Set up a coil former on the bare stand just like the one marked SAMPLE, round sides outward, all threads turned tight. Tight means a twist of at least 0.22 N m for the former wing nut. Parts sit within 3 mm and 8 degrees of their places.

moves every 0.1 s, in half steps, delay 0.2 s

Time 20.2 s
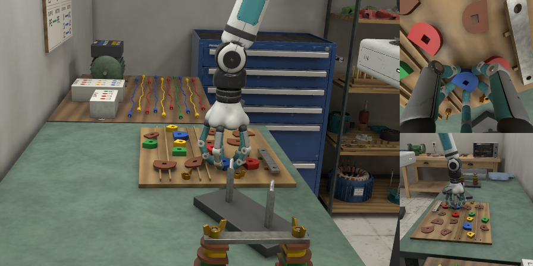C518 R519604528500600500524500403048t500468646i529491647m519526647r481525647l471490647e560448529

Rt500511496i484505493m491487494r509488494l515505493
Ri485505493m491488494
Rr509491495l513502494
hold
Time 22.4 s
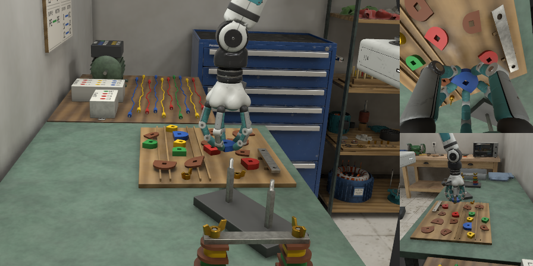C518 R519591528500600500521500402044t500469646i528491646m518524646r482523645l473492646e568440530

R512418446500540500500
R514424427500548498500
R517436416500554498500t500510496r512494496l513498495
R518450410500558498500
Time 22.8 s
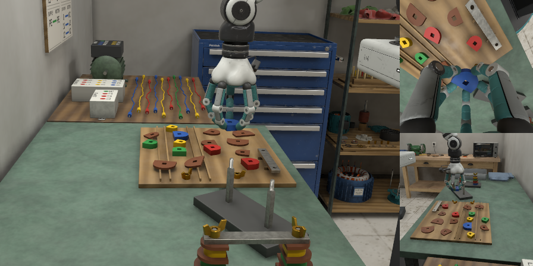C518 R521575518500600500496500400044t500469646i528491646m518524646r482523645l473492646e579431526

R520462407498558499500
R519470405498558499500
R521480403498558499500
R518488401498558500500
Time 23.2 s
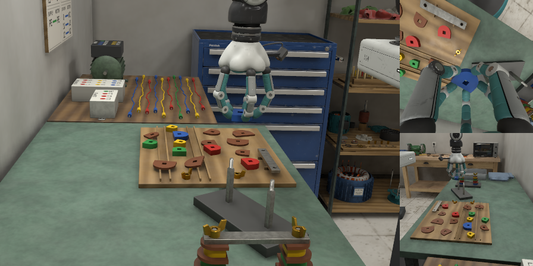C518 R525565498500600500454500411044t500469646i528491646m518524646r482523646l473492646e589426519

R520492399498558499500
R521494397498556499500
R521496397498552500500m490489494r512495495l513497496
R522496398498546500500
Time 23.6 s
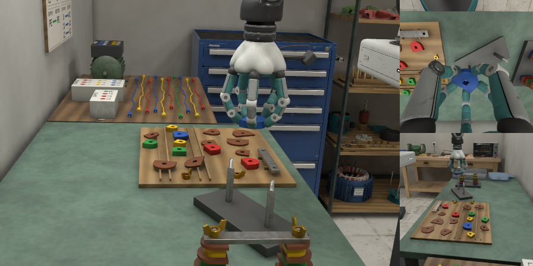C518 R529562475501600499421500439044t500469646i528491646m518524646r482523646l473492646e591426511

R519496412498536499500
R516498428498526499500
R512498452498516500500
R507498476498508500500
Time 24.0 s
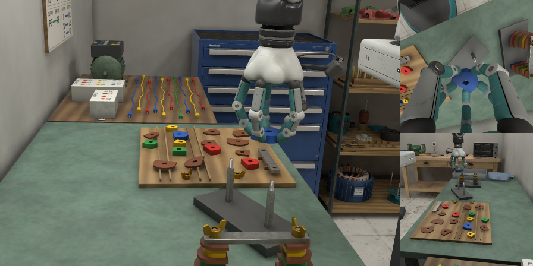C518 R533562454501600499406500467044t500469646i528491646m518525646r482523646l473492646e591429502

R502498491
R502498500
hold
hold
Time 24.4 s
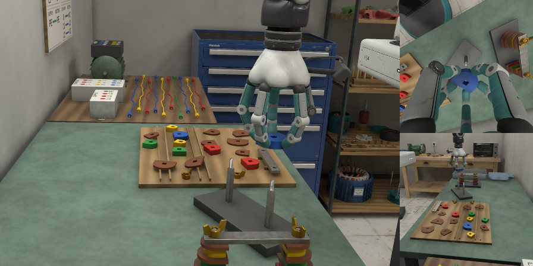C518 R534562449500600498404500472044t500469646i528491646m518525646r482523646l473492646e591430499

R505514503
R507528503r513496495l512496495
R507536503502498501500
R504534501
R504534501
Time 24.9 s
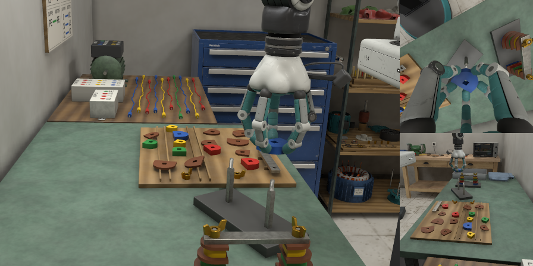C518 R535565449501600498404500472044t500469646i528491646m518525646r483523646l473492646e590431498

R504532501
R503530503
R503528503
R503524503
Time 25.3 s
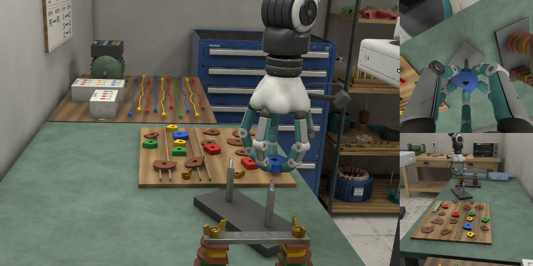C518 R535573449500600500404500471044t500469646i528491646m518525646r483523646l473492646e587435494

R502520501
R500520502
R503522503
R500520502
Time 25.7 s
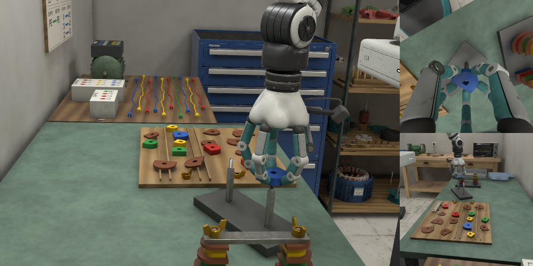C518 R535579449500600499404500471044t500469646i528491646m518525646r483523646l473492646e585438492

R503524503
R503532503
R503544505
R503546505
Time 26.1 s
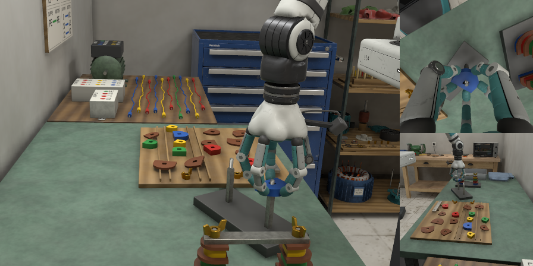C518 R535584448500600499404499471044t500469646i528491646m519525646r483523645l473492646e582440490

R503546505
R503546505
R503542505
R503530505
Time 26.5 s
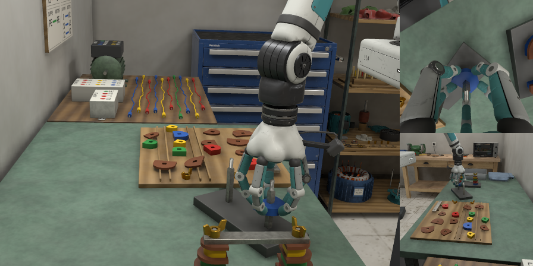C518 R535594448500600499404500471044t500469646i528491646m519525646r483523645l473492646e578446487

R503516505t500508497i488504495m493492496r507496498l508499498
R503506505t500503499i496501498m497497499r503499499l503499499
Rt500499500i501500500m500500501r500501500l500499500
Rm500500499l499499500
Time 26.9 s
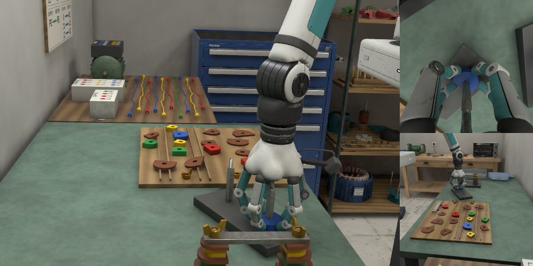C518 R535601449500600499404500471044t500469646i528491646m519525646r483524646l473492646e575451484

Rt500499500m500500499r500501500
Rt500499500i500499500m500500499r500501500l499499500
Rt500497500i502498500m501502500r498502500l497499500
Rt500495500i506497500m502504500r497504500l493497500
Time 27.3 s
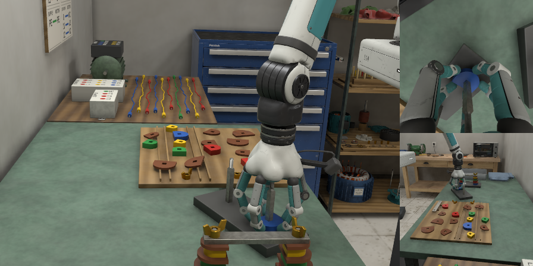C518 R535601449500600499404500471048t500468646i531491647m521527646r482525646l472492646e575451484

Rr496505500l493497500
hold
Ri501500500m500501500
hold
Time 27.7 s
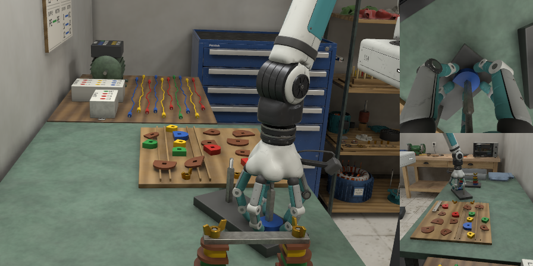C518 R535601449500600499404500471058t500463646i536488647m523530646r479529646l466489646e575451484

Rt500499500
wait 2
R500480502
R500456502
R502426501
R503402503t500500501i498501500m499499501r500500501l501500501
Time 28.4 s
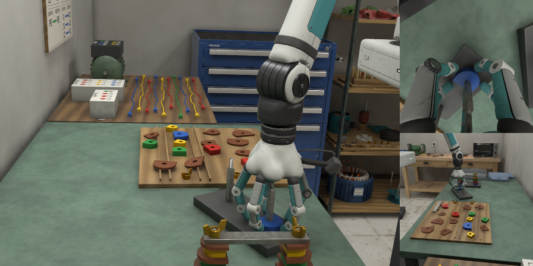C518 R535600449500600499404500471060t500462646i536488647m523531646r478531646l464488646e576450485

R498384509t500501500i496501499m498498499r501499500l502501500
R493382524t500507498i489504496m493491496r506492497l510503497
R482402555t500501500i499500500m499499500r500499500l501500500
R471430589501504498500t500504499i495502498m496495498r504495498l506502498
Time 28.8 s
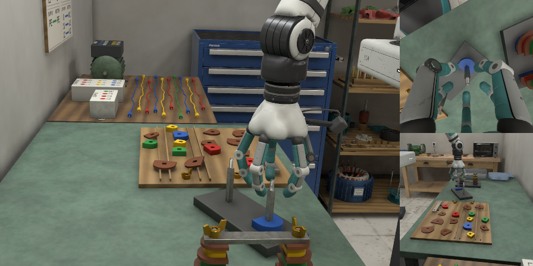C518 R535580450499600499404499471059t500462647i535489647m522530647r478530647l465489647e584438492

R464462611t500498501i505498502m503504502r498503502l496499502
R460486620500504500500l496499501
R461498622
R461500622502504501500
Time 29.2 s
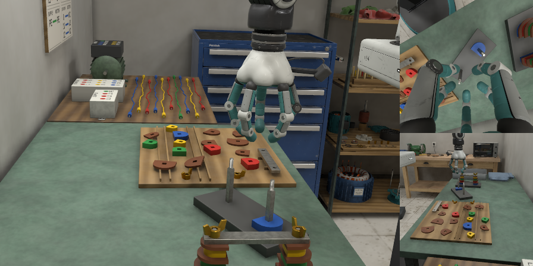C518 R529564467500600499404500473049t500466646i530490645m518526645r481526645l470490645e589429506

R461500624
R459500624502504500500
R459500624502504500500
R461500624502504501500
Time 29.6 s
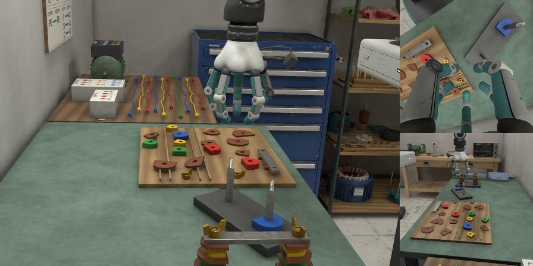C518 R520564493500600499403500475056t500464646i534489647m521529647r479529647l466489646e587427517

R461500622502504501500
R459498623502504501500
R459500624502506500500
R461502624
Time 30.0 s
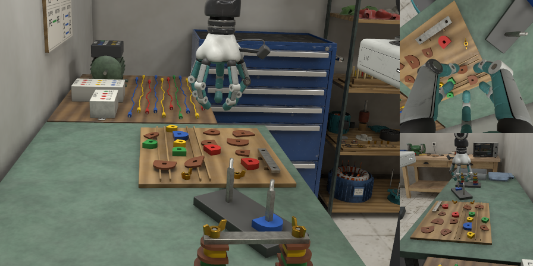C518 R511564520500600499402500478056t500464646i534489647m521530647r479529647l465489646e582429527

R461508622500504502500
R460518620502504501500
R461534616502504501500
R464550609
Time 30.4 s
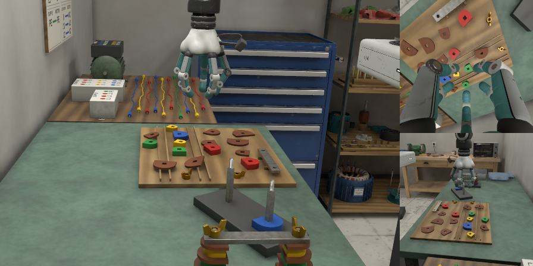C518 R502565547500600499402500481056t500464646i534489647m521530647r479529647l465489646e576433538

R469568597502504500500
R474580584
R481582558
R489576533500502502500
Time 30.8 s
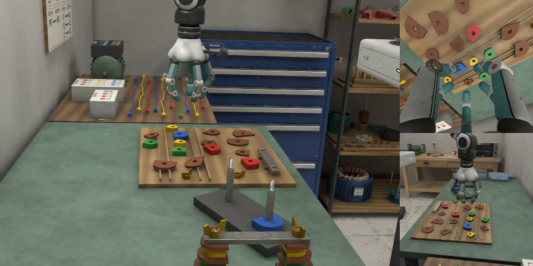C518 R494575570501600500401501484056t500464646i534489647m521530647r479529647l465489646e566444549

R497554513
R500530502
R500510500
hold
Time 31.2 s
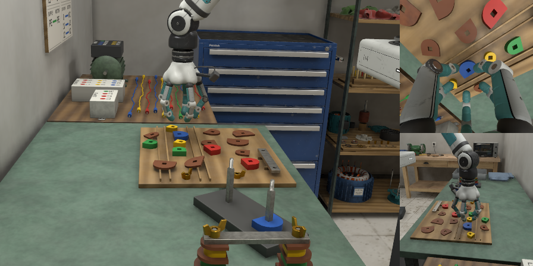C518 R491591580501600499401501485056t500464646i534489647m521530647r479529647l465489646e559456556

hold
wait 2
R501498498
hold
hold
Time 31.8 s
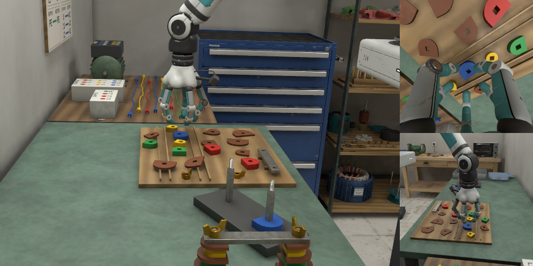C518 R491593580500600500401500485056t500464646i534489647m521530647r479529647l465489646e558457556

hold
R501512498
R501526498
R501534498500498502500
R502534500
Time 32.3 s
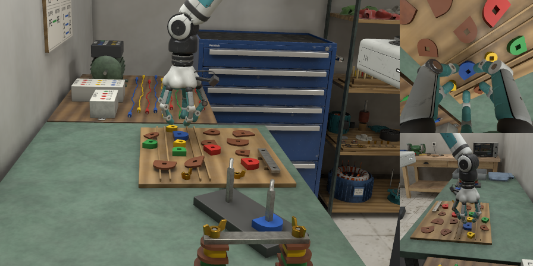C518 R490594579500600500401500485056t500464646i534489647m521530647r479529647l465489646e557458556

R502528500500500500500
R502522500
R502514500
R502508500
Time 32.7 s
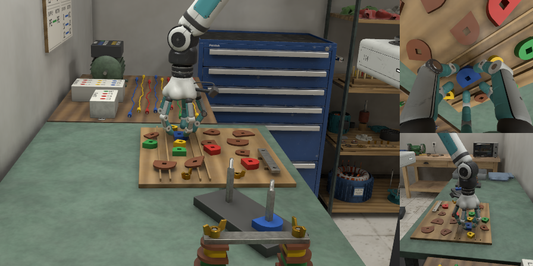C518 R490601579500600500401500485056t500464646i534489647m521530647r479529647l465489646e555463557

hold
R502500500
Rt500501500i498501500m499498500r501498500l501500500
Rt500504500i495502500m497496500r503495500l504501500
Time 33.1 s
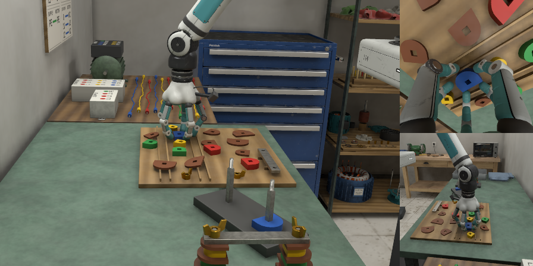C518 R490604579500600500401500485056t500464646i534489647m521530647r479529647l465489646e554464557

Rm497496500
Rt500504500i495502500m497496500r503495500l504502500
Rt500499500i495502500m497496500r504495500l505502500
Rt500501500i498500500m500499500r501499500l501500500
Rt500504499i494502497m497495498r504495497l505501498
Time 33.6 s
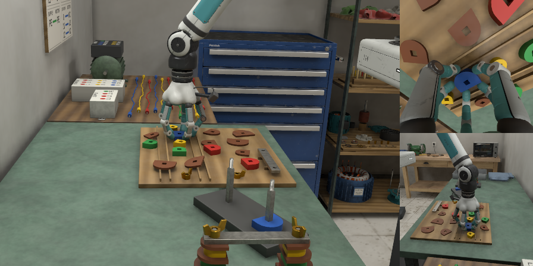C518 R490604579500600500401500485047t500467647i530490647m518526647r482525647l469490647e554464557

Rt500508497i489504494m494491495r507491494l510503495
Rt500511496i484506492m491487493r509487492l516506493
hold
Rm495488495r505488495
Ri484506493m498488496r503488496
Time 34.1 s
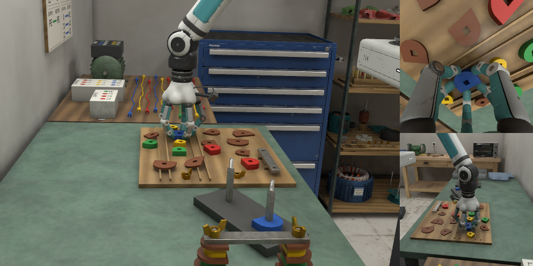C518 R490604579500600500401500485041t500470646i529490646m515524645r486523645l470490646e554464557

R502498500m499488496l515506493
R502494500i485506494
R502488500r502487495
R502480500
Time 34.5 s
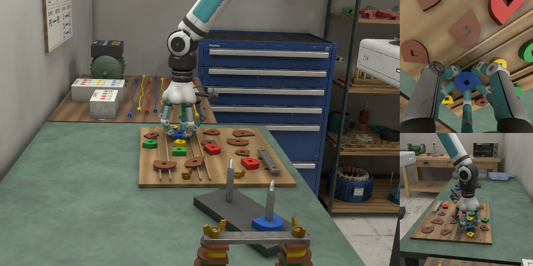C518 R490604579500600500401500485039t500470646i529490646m514523645r487523645l470490646e554464557

R502474501i484506492m499488495r501487495
R502470501
R502468500t500509496i485507493m500487496r500487495l514506494
R502470500
